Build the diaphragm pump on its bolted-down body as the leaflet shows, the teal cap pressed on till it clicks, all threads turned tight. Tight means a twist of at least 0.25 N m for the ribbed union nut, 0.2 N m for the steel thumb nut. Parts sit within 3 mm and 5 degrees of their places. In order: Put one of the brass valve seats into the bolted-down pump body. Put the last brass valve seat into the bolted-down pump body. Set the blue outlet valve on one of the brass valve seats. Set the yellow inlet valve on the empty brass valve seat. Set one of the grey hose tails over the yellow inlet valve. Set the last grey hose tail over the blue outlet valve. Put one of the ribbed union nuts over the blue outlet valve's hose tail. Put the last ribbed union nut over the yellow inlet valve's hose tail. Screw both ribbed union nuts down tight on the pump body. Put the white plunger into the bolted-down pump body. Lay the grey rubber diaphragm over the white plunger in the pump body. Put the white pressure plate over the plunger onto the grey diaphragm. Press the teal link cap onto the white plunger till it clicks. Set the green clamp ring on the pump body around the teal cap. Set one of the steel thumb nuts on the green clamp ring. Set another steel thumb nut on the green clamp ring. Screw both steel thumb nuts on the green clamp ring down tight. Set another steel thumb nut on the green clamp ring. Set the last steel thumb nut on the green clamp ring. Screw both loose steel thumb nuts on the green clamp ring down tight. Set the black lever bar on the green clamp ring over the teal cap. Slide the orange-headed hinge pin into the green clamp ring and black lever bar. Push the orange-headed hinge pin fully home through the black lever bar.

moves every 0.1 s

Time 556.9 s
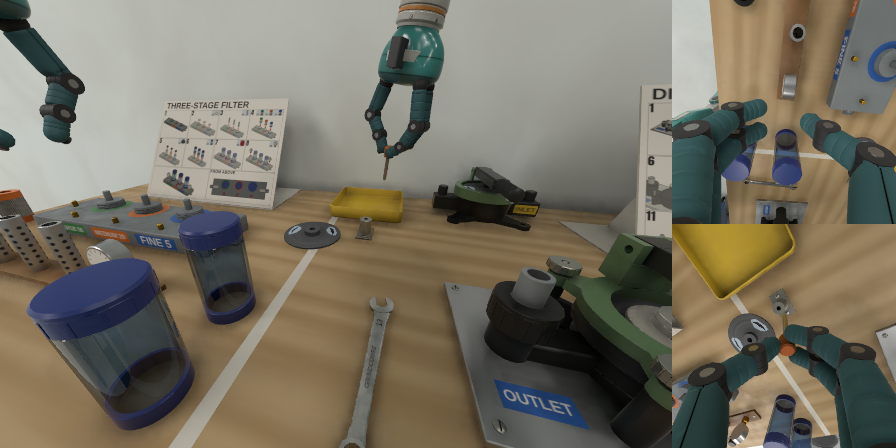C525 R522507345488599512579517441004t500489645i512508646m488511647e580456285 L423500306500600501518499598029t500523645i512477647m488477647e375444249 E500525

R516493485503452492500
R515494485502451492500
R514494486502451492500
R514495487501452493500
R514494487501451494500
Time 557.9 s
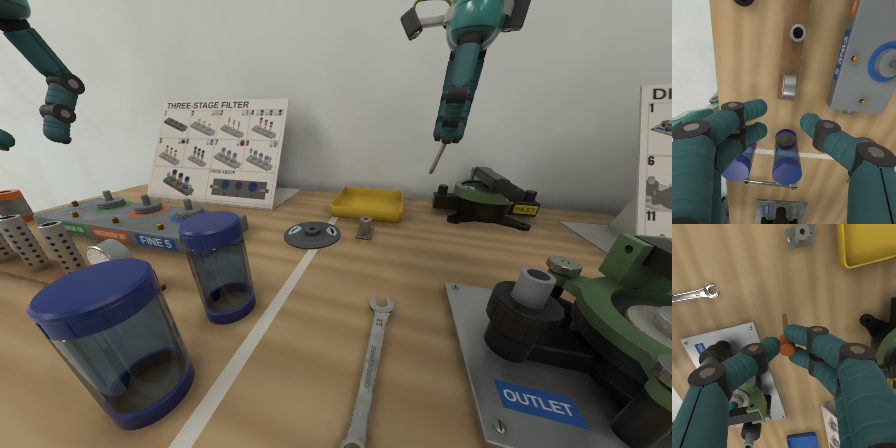C525 R538501329498600502533499594004t500489645i512508646m488511647e594453280 L423500306500600501518499598029t500523645i512477647m488477647e375444249 E500525

R513495488498454496500
R508497493499472498500
hold
R500500500t500507497i500496498m500492497
Rt500505498i500497498m500493497
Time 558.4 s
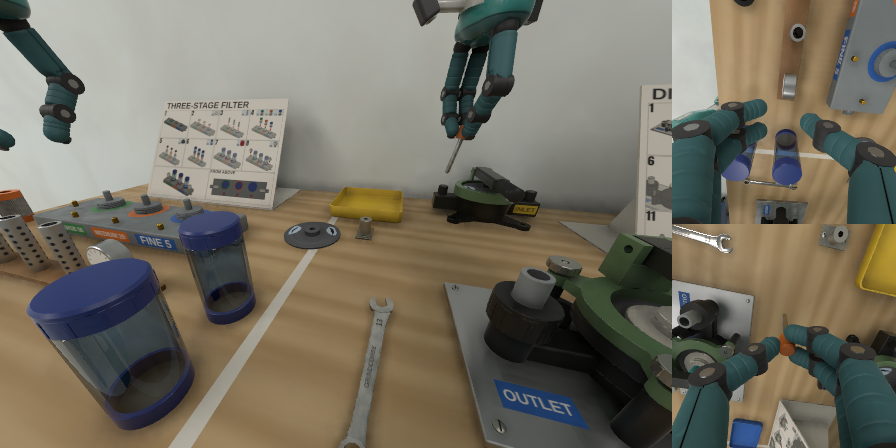C525 R541500326500600500499500600004t500489645i512508646m488511647e596453278 L423500306500600501518499598029t500523645i512477647m488477647e375444249 E500525

R500500500500500500500 B500499500
Ri500497499 B499497498
R500500500 B497492494
B495486489
B494481484
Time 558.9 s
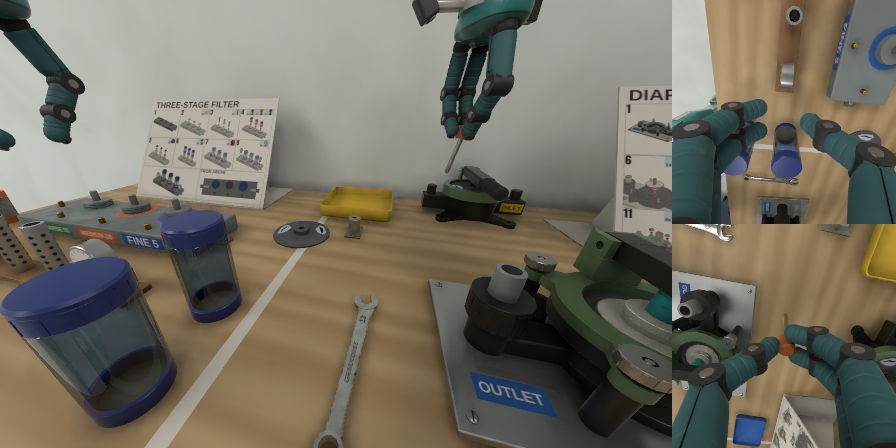C525 R541500326500600500499500600004t500488645i512508646m488511647e595453279 L423500306500600500518499598029t500523645i512477647m488477647e374444249 E500525

B493477481
B491473478
B490469476
B489467474
B488465472
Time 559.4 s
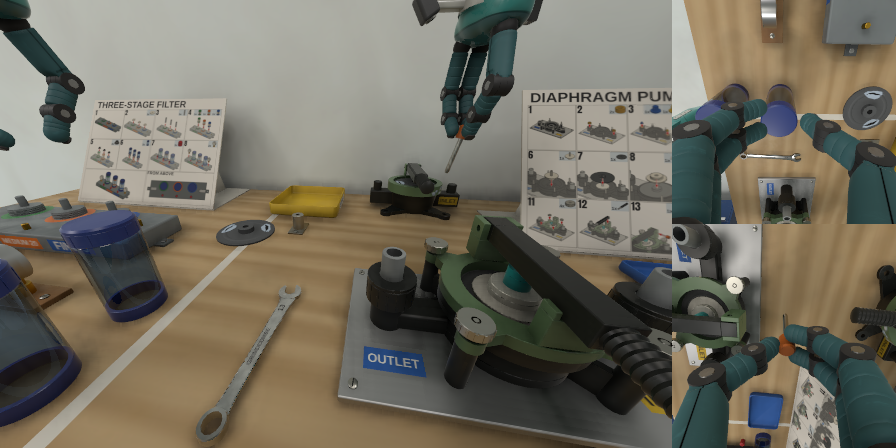C525 R541500326500600500499500600004t500488645i512508646m488511647e593453280 L423500306500600500518500598029t500523645i512477647m488477647e373444248 E500525

B488465471
B488466472
B489467473
B489469475
B490472477
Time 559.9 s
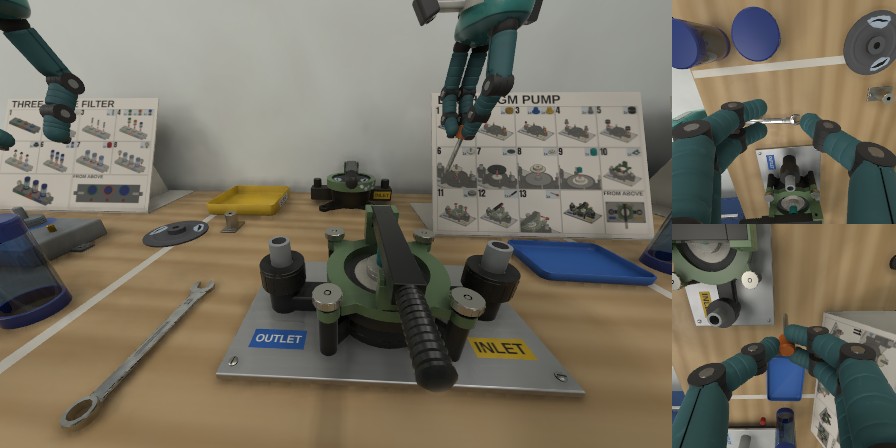C525 R541500326500600500499500600004t500488645i512508646m488511647e593453280 L423500306500600500518500598029t500523645i512477647m488477647e373444248 E500525

B492475480
B494479484
B495485488
B497490492
hold
